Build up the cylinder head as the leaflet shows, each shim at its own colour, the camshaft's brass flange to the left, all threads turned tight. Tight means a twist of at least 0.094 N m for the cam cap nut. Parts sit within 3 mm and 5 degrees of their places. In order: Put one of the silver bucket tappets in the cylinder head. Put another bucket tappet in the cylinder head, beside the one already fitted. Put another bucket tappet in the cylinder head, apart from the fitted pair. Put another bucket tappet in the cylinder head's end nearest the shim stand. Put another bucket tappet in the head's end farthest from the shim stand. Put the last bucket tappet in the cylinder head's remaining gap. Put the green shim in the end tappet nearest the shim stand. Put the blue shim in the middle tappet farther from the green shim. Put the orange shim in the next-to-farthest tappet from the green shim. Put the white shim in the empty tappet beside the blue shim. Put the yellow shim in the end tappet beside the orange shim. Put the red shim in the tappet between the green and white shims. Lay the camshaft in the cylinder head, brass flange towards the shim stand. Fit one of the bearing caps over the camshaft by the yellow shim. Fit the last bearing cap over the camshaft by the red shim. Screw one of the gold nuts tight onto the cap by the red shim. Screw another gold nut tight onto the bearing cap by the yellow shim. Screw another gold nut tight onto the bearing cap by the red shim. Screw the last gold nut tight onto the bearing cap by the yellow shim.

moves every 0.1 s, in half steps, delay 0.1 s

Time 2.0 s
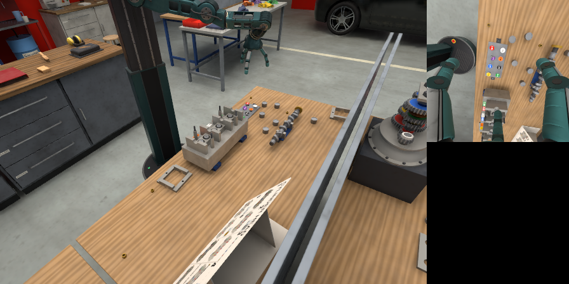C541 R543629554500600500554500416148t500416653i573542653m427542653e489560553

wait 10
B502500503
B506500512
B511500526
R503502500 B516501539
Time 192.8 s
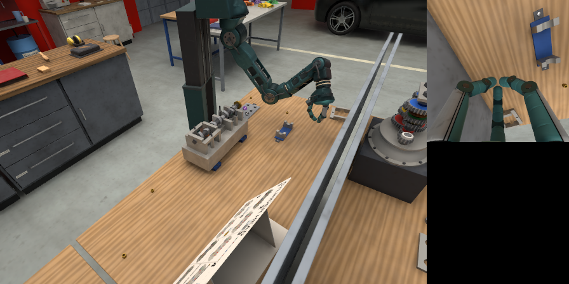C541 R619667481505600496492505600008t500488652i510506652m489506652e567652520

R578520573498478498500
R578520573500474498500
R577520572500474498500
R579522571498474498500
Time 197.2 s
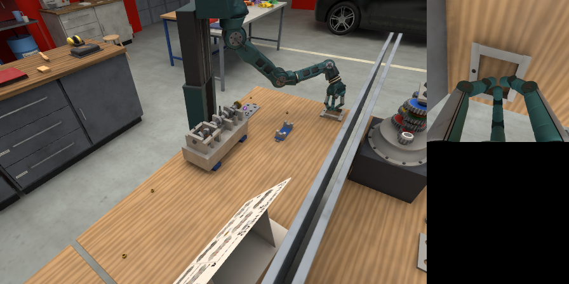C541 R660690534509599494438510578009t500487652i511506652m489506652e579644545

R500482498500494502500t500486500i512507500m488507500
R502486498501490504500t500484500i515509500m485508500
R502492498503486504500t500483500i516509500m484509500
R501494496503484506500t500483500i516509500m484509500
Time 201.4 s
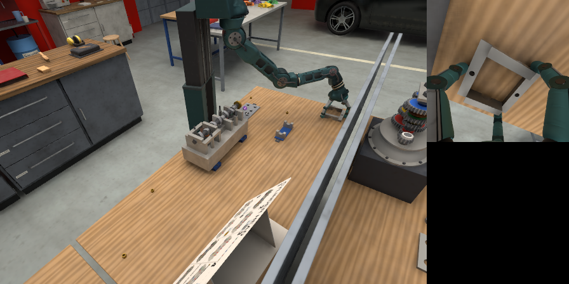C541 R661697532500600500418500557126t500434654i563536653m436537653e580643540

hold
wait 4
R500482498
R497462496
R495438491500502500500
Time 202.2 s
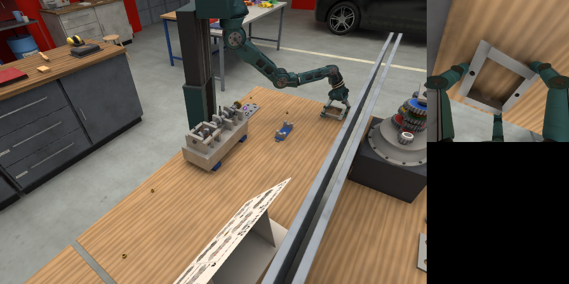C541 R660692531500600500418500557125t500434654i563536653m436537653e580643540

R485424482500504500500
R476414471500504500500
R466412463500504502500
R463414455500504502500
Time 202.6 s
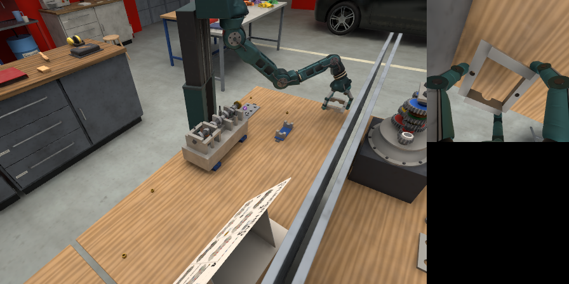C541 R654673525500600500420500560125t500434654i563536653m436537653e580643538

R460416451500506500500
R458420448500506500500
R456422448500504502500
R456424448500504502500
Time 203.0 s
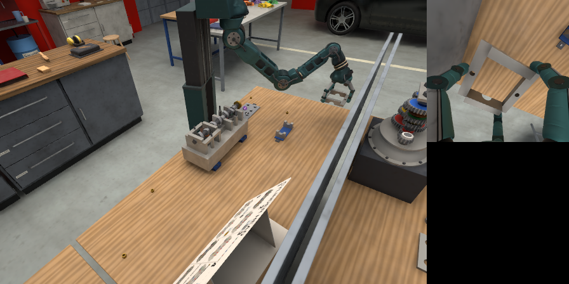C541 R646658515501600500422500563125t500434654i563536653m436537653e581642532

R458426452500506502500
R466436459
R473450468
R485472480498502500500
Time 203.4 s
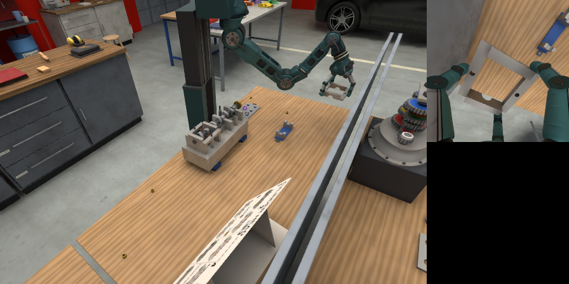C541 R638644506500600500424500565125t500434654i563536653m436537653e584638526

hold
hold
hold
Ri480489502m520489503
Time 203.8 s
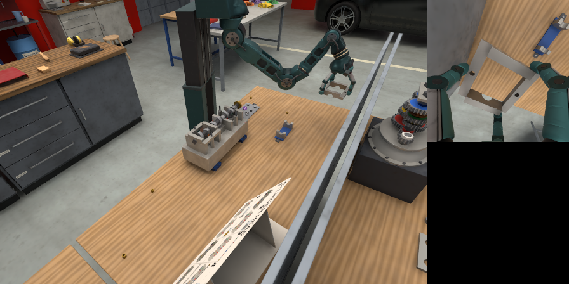C541 R638644505500600500424500565125t500434654i563536653m436537653e584637525

B499500501
B495500506
B487500517
B477499530
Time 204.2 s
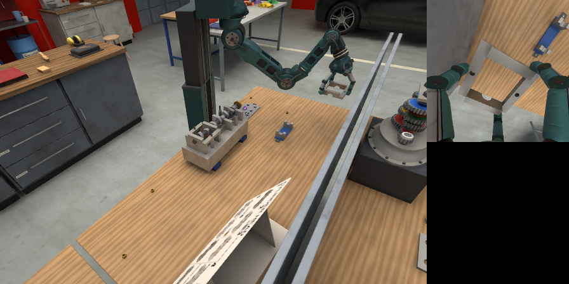C541 R637645510500600500422500563125t500434654i563536653m436537653e582637528

R495494507 B467499542
R493494507 B459498551
B452497560
R496498502 B446497568
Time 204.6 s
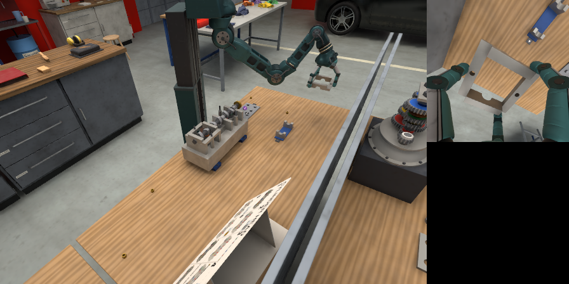C541 R624644535500600500414500551125t500434654i563536653m436537653e567637545

B442496571
B440496575
B439496576
Ri479490502m521489502 B440496575
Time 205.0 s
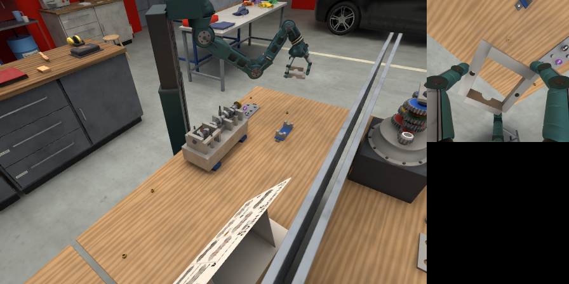C541 R598644569500600499405500531125t500434654i563536653m436537653e540637566

Ri479490502m521489502 B443496573
Ri479490502m521489502 B447496567
Ri479490502m520490502 B452497560
Ri479490502m520490502 B458498550
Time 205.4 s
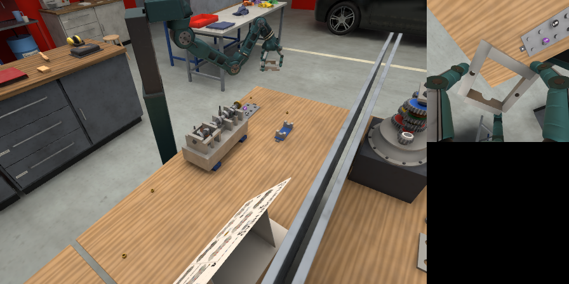C541 R567644594500600500401501510125t500434654i563536653m436537653e512637579

R504500497i479490502m520490502 B466498541
Rt500509500i479490502m521490503 B476499531
Ri479490502m521490503 B486499518
R508502498i479490502m521490502 B493499505
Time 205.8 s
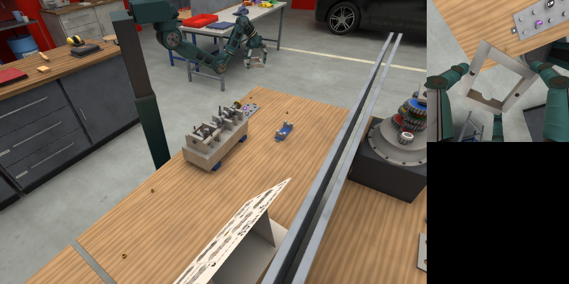C541 R551643603501600500400501500125t500434654i563536653m436537653e497637583

R508502498501500503500i479490502m521490502 B492499493
Ri479490502m521490503 B484500478
Ri479490502m521490503 B472500462
R491494492i479490502m521490503 B461501448
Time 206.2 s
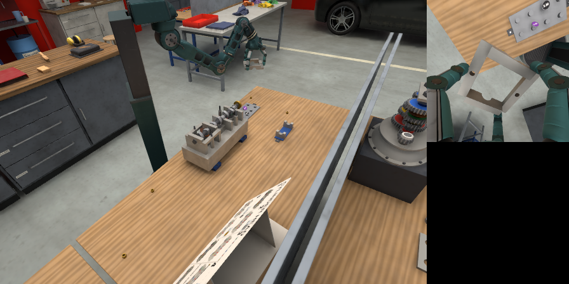C541 R548645591499600500400499507125t500434653i563536653m436537653e493637576

Ri479490502m521490502 B452502437
Ri479490502m521490502 B447503428
R498498499i479490502m521490502 B444504424
Ri479490502m521490502 B443504422
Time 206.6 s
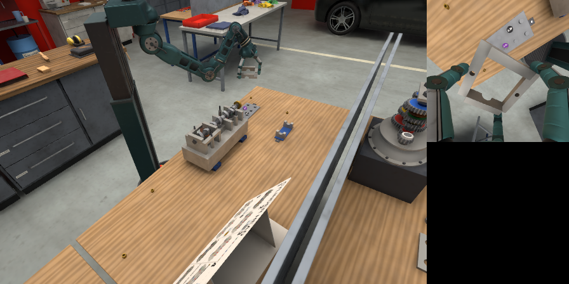C541 R532644555499600500404499528125t500434653i563536653m436537653e477637554

Ri479490502m521490502 B444504426
Ri479490502m521490502 B448504431
Ri479490502m521490502 B454503439
Ri479490502m521490502 B463503451
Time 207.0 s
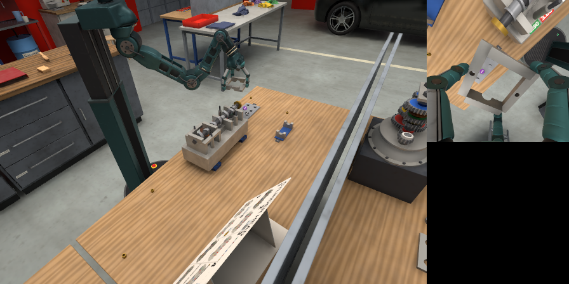C541 R511644527500600500411500546125t500434653i563536653m436537653e457637535

Ri479490502m521490502 B473502465
R506502502i479490502m521490502 B485501481
R506502504i479490502m521490502
R506502504i479490502m521490502
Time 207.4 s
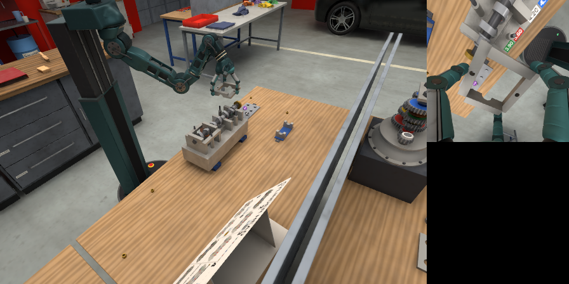C541 R505644520500600500414500551125t500434653i563536653m436537653e449637530

Ri479490502m521490502
Ri479490502m521490502
Ri479490502m521490502
Ri479490502m521490502
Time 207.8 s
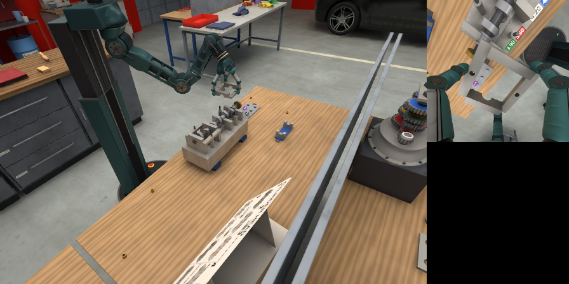C541 R506644521500600500414500550125t500434653i563536653m436537653e449637530

Ri479490502m521490502
Ri479490502m521490502
Ri479490502m521491502
Ri479490502m521491502
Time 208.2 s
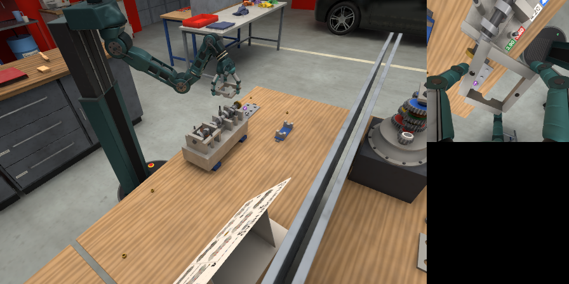C541 R506644521500600500414500550125t500434653i563536653m436537653e449637530

R498498494i479491502m521491502
R499498478500502500500i479491502m521491503
R502498458500504500500i479491502m521491503
R502498440500506500500i479491502m521491502
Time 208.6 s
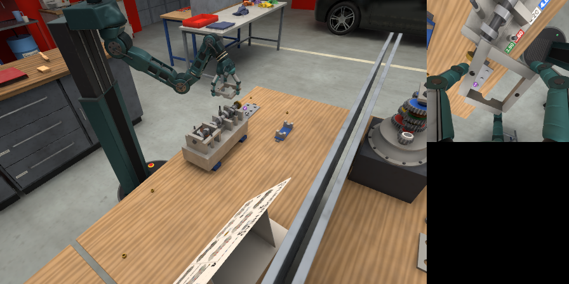C541 R506644516500600500414500552125t500434653i563536653m436537653e449637528

R501498426500508500500i479491502m521491502
R499498416500508498500i479491502m521491502
R499504416500510498500i479491502m521491502
R501514428500508500500i479491502m521491502
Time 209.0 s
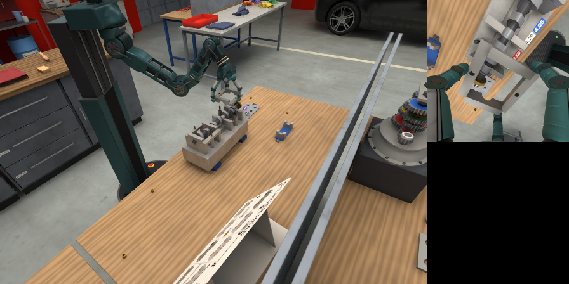C541 R506645497500600501418500558125t500434653i563536653m436537653e449636518

R502522446498506500500i479491502m521491502
R501528472i479491502m521491502
R498526492i479491502m521491502
R500514502500502500500i479491502m521491502
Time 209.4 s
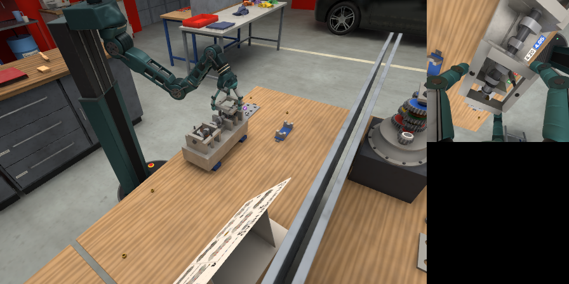C541 R506650491500600500419500559125t500434653i563536653m436537653e446638514

R500502502i479491502m521491502
Ri479491502m521491502
Ri479491502m521491503
Ri479491502m521491503
R498498500500498498500i479491502m521491502
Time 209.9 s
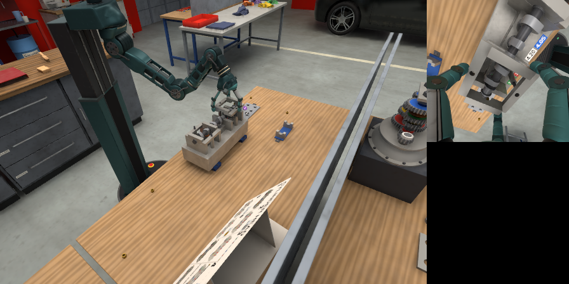C541 R506650491500600500420500560125t500434653i563536653m436537653e446638515

R496500500i479491502m522491502
R496502500i479491502m522491502
R498504500i479491502m522491502
R500508500i479491502m521491502
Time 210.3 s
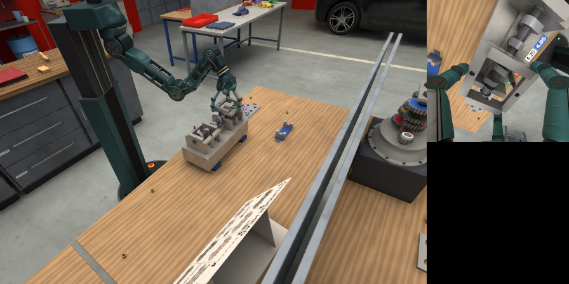C541 R506651491501600500419500559125t500434653i563536653m436537653e445639514

R500510500i478491502m521491502
R500510500i478491502m522491502
R500510500i479491502m522491502
R500510500i478491502m522491502
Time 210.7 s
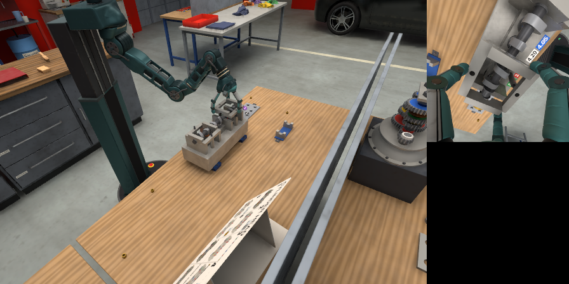C541 R506653491501600500419500559125t500434653i563536653m436537653e444640515

R500510500i478491502m522491502
R500510500i478491502m522492502
R500512500i478491502m522492503
R500512500i478491502m522492503
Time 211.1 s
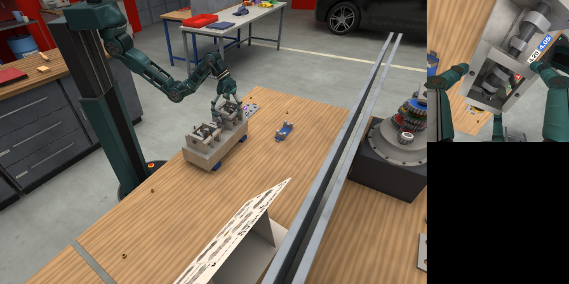C541 R506656491501600500419500559125t500434653i563536653m436537653e443641515

R500510500i478491502m522492502
R500508500i478491502m522492502
R500508500i478491502m522492502
Ri478491502m522492502
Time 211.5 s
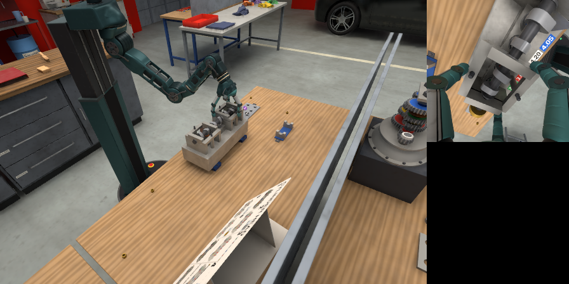C541 R506658491501600500419500559125t500434653i563536653m436537653e442643515

Ri478491502m522492502
Ri478491502m522492502
Ri478492502m522492502
Rt500505500i487495502m513495502
Rt500501500i498499500m502499500
R500494500t500499500i501500500m499500500
R500488500t500499500i501501500m499501500
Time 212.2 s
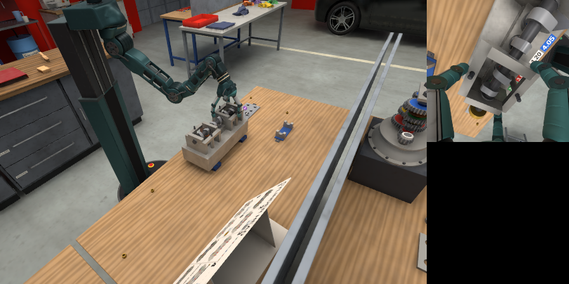C541 R506658491501600500419500559129t500433653i565537652m434538653e443642515

R500482500t500498500i501501500
R498478500t500497500i502501500m498501500
R500472500t500489500i506503500m495503500
R500468500t500489500i505503500m494503500
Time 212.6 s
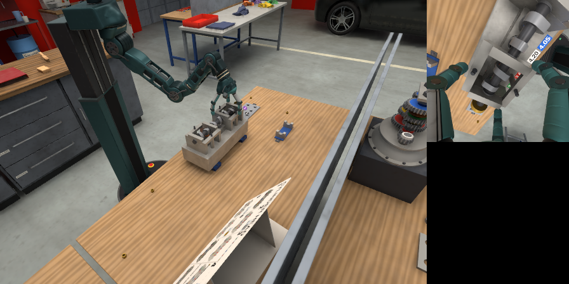C541 R506652491501600500419501559141t500425653i569540652m430540653e444640515

R500472500t500491499m497502500
Rm501500500
R500496500
hold
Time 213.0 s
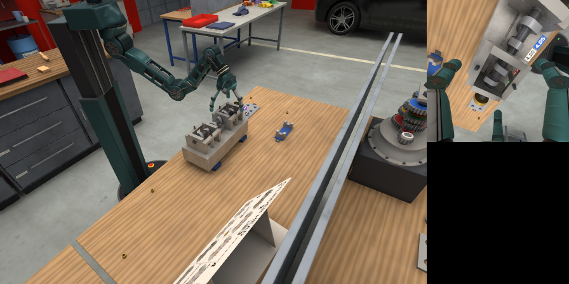C541 R506649491501600500419500559146t500419652i571541652m430541653e446638514

hold
R490494488500506500500t500505500i496498500m503498500
R481486471500510500500t500511500i491495500m508495500
R472484455500514500500t500512500i490494500m510494500
R464486443500518500500t500508500i490494500m509495500
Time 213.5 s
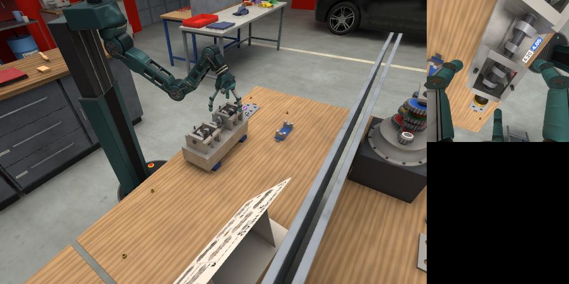C541 R503648487501600500423501563131t500427653i564537653m436537653e445638511

R458490436500522500500t500505500i490494500m509495500
R452490430500522500500t500504500i490494500m509495500
R449494428500522500500t500505500i490494500m509495500
R447496426500524500500t500507500i490494500m510495500
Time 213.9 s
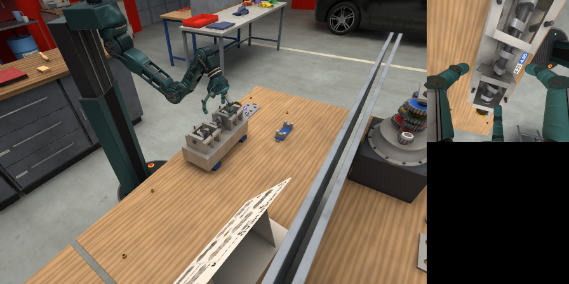C541 R494645473501600500433501575108t500435653i552530652m447531653e442638503

R443498428500524502500t500508500i490494500m510494500
R443498428500524502500t500508500i490494500m510494500
R442498430498524500500t500508500i490494500m510494500
R440498430498524500500t500508500i490494500m510494500
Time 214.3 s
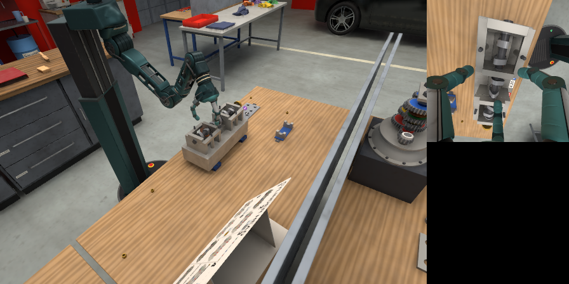C541 R480645455501600500450501587080t500446653i539522653m460523653e436638494

R436498432500524502500t500509500i490494500m511494500
R436500434500524502500t500512500i489494500m511494500
R436502436500524500500t500512500i489494500m511494500
R434504436500524500500t500512500i495497500m507496500
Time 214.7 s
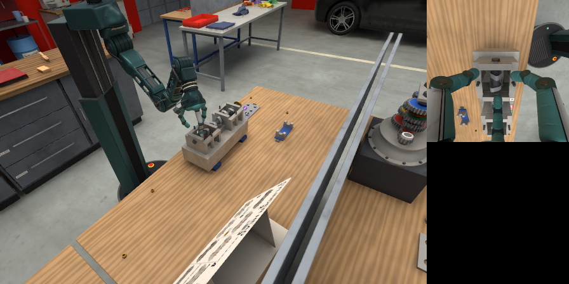C541 R468645442501600500465500594056t500457653i528516653m471517653e430638486

R432506438500524500500t500513500i495497500m505497500
R432510440500524500500t500513500m504498500
R432514442500526502500t500503499i494496498m506496498
R432518442500526502500t500502500i499499500m502499500
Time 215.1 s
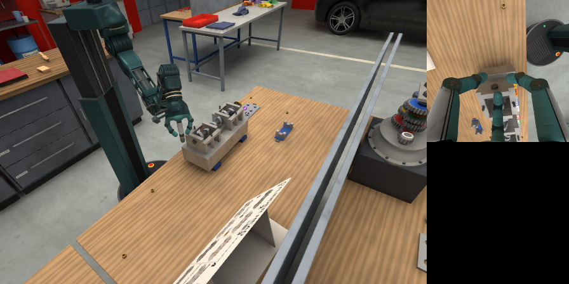C541 R453646429501600500483500598035t500473653i522513653m478513653e422639479

R432524444498524500500t500503500
R432530448498524500500t500504500
R434538452500524502500
R438546456500524502500
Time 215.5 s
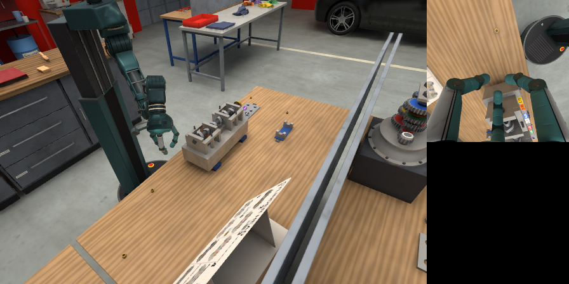C541 R436653415500600500504499600032t500476652i521512653m479512653e413640475

R441558460498524500500
R449566466498524500500
R457572472500524500500
R465578477500524500500
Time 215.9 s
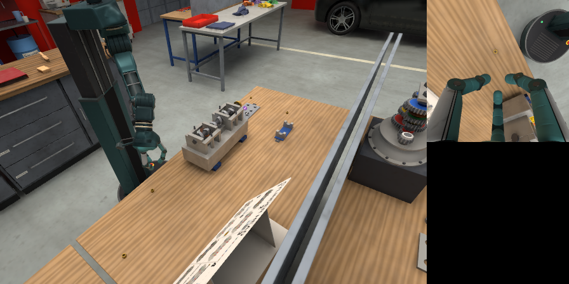C541 R426665408500600500520500598032t500476652i521512653m479512653e406645476

R473580483498522500500
R480578489498522502500
R488572494498520502500
R494564496498516500500
